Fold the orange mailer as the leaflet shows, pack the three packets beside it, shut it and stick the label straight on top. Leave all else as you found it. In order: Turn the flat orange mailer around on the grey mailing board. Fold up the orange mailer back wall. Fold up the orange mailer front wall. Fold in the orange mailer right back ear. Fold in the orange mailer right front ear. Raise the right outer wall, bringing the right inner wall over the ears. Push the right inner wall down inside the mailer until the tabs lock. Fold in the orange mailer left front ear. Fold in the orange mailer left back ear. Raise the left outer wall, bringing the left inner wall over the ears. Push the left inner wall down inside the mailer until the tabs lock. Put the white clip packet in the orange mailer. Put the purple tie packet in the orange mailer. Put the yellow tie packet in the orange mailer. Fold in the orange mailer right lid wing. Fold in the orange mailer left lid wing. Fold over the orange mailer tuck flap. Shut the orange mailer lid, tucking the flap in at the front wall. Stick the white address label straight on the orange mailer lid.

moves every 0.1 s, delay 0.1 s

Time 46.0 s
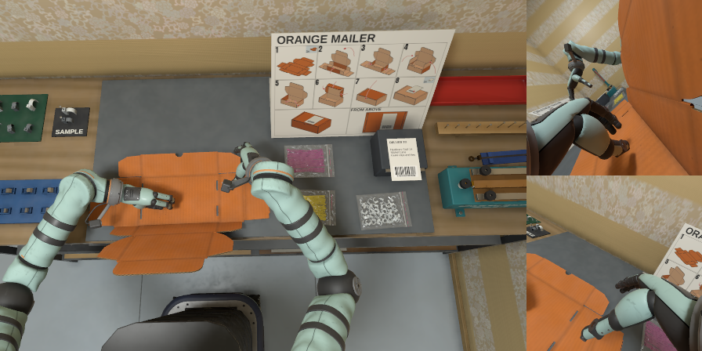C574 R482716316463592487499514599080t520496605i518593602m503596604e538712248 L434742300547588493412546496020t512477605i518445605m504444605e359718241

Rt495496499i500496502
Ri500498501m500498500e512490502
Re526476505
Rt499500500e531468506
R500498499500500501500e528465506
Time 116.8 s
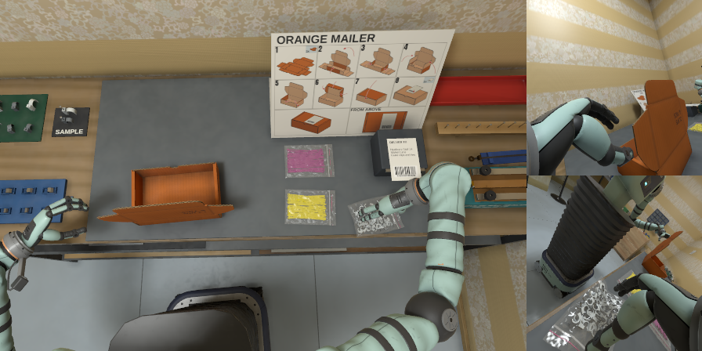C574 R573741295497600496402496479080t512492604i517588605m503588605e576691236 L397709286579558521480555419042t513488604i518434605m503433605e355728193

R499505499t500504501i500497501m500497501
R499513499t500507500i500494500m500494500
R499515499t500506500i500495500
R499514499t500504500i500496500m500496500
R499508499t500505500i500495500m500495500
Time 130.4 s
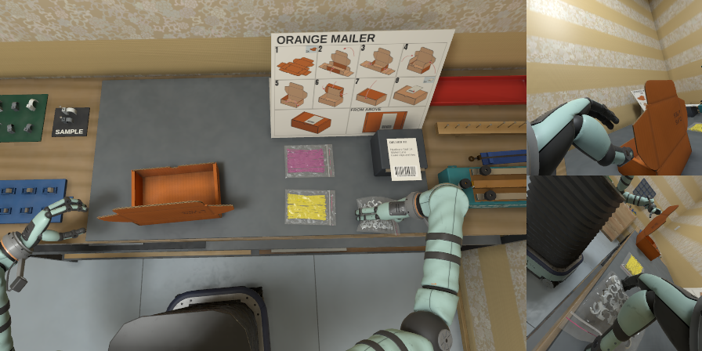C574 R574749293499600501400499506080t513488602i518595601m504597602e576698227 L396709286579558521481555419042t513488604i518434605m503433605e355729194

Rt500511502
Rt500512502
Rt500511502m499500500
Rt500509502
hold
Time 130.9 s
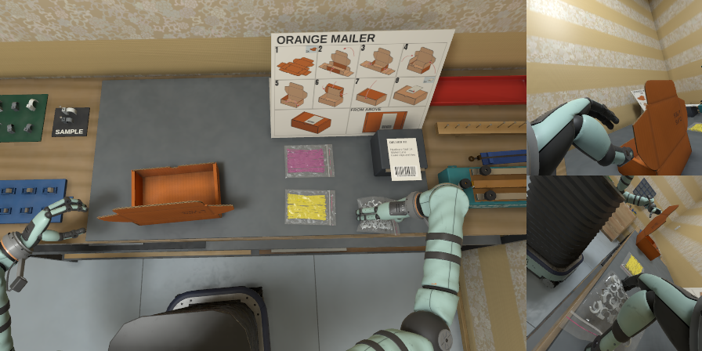C574 R575749293500600501400500506080t512489602i518595601m504596601e576698227 L396709286579558521481555419042t513488604i518434605m503433605e355729194

Rt500508502m499501500
hold
Rt500502500i500495502m499500500
Rt500508502i500491503m500497501
Rt500514503i500487504m500495502
hold
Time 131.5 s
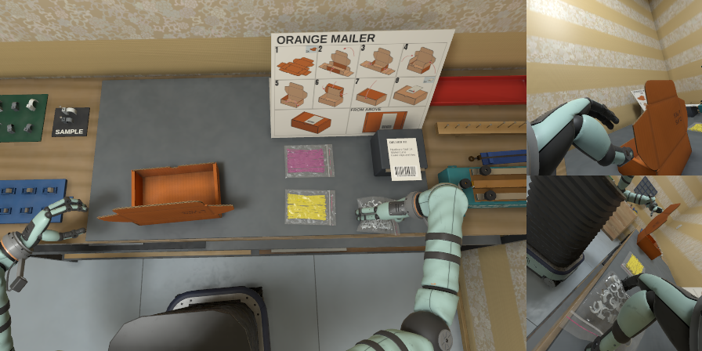C574 R575749293501600501400501506080t512489602i518593602m504596600e576698227 L396709286579558521481555419042t513488604i518434605m503433605e355729194

R501506499
R501505499
R501505499
R501504499
R501503499
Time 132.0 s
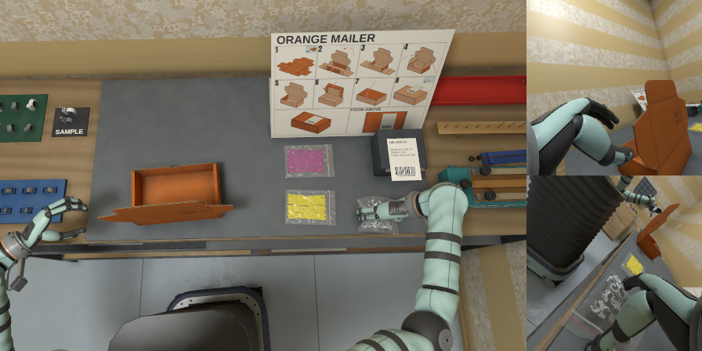C574 R574749293501600500400501506080t513491603i518590603m504595601e576698227 L396709286579558521481555419042t513488604i518434605m503433605e355729194

R501502499t500513502
R500501499
R500501499i499492502
R500500499t501518503i499485503m499490504
hold
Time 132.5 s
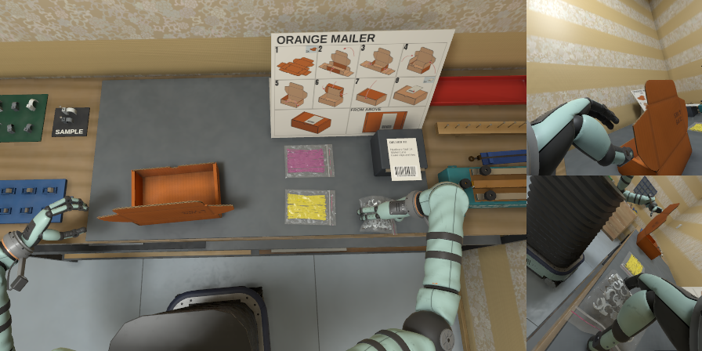C574 R575748293501600500400501506080t513497604i518586604m504591602e577697227 L397709286579558521480555419042t513488604i518434605m503433605e355729194

R500500499m500492503
R500501499t500513500i500490501m500492501
R500501499
hold
R500500499t500507499i500494500m500497500
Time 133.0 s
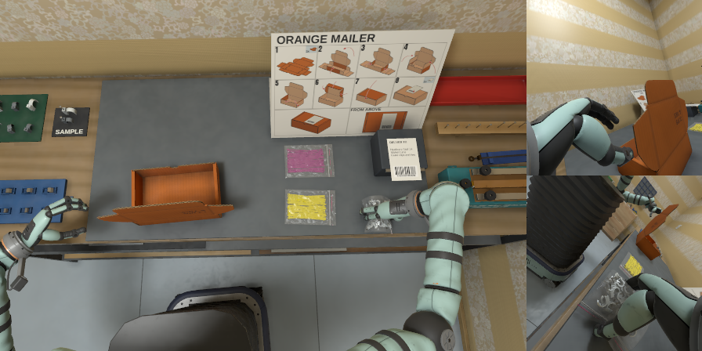C574 R575748294501600500400501506055t513511606i517575607m504581606e577697227 L397709286579558521480555419042t513488604i518434605m503433605e355729193

Ri500493500m500497500
Rt501506498i500493499m500496500
Rt501510497i500487498m500490499
Rt500504498i500490498
Ri500493499m500492499
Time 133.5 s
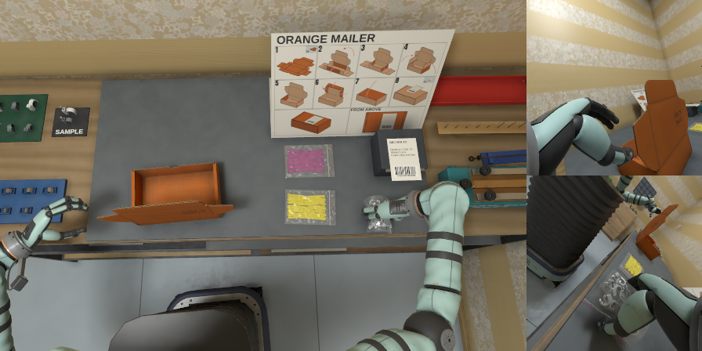C574 R575748294501600500400501506036t514521604i517565605m504573605e577697227 L397709286579558521480555419042t513488604i518434605m503433605e355729193

Ri500496500m500495500
Rt500498500i501498500
Rt500499501
Rt500499501
Rt500501500i500498500m500499500
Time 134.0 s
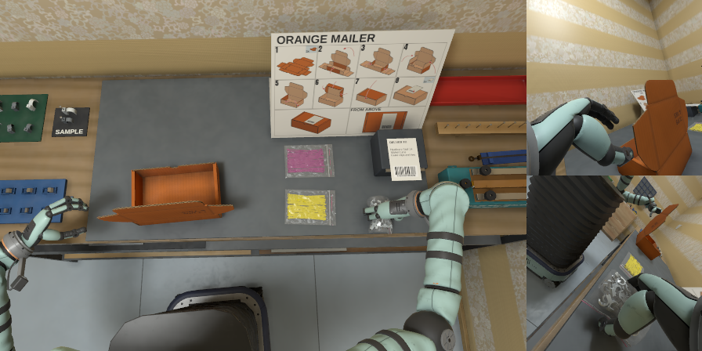C574 R575748294501600500400501506033t513519604i518562605m504567605e577697227 L397709286579558521480555419042t513488604i518434605m503433605e355728193

Rt500506499i500495500m500497500
Rt501511498i500492499m500495500
Rt501511498i500491499m500495500
R500499499t501509498i500492498m500495499
Rt500507498i499494499m500495499
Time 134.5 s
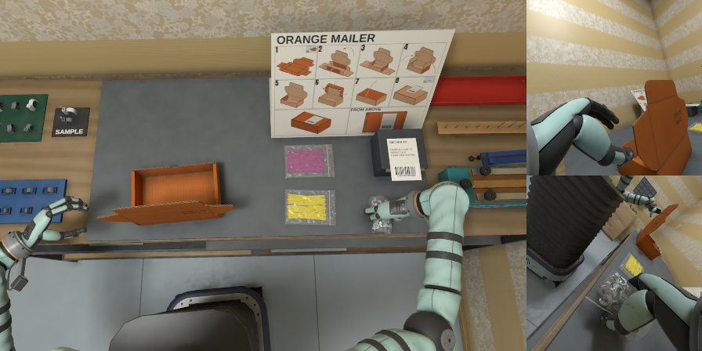C574 R575748293501600500400501506017t514529602i518554604m504563605e577697227 L397709286579558521480555419042t513488604i518434605m503433605e355729193

Rm500496499
Ri500497500m500497500
Rt500503500i500497500m500497500
Rm500497500
Rt500503500i500497499m500497500
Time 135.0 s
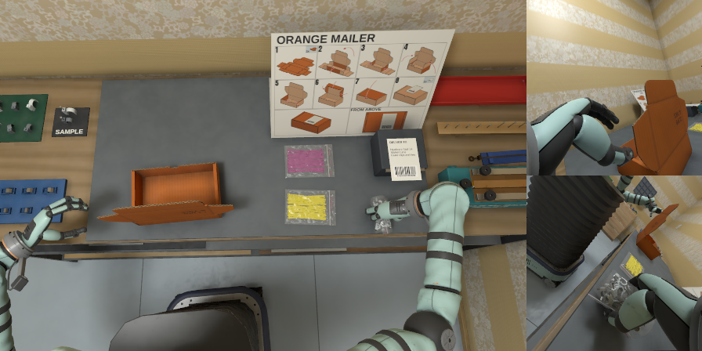C574 R575748293501600500400501506006t514534601i517549604m504557604e577697227 L397709286579558521480555419042t513488604i518434605m503433605e355729193

hold
R499497499t500501500i500498500
R498491501t500498501i500499500
R497484503t500497501i500500501
R495478505t500497502i500501501m500500501
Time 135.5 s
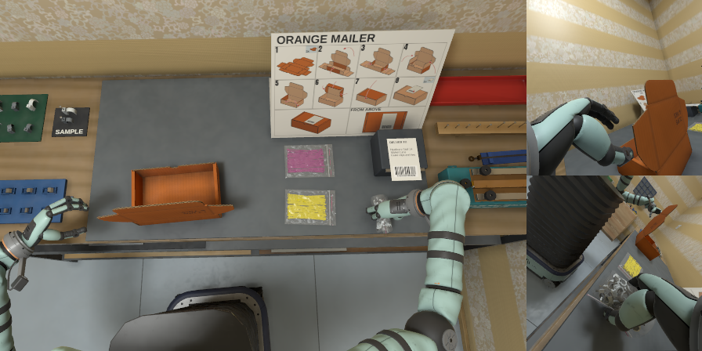C574 R574746294501600500400501506005t513534602i517548604m504555604e577696227 L397709286579558521480555419042t513488604i518434605m503433605e355729193

R493475505t500497501
R491472506
R489469506
R489468506
R490470505
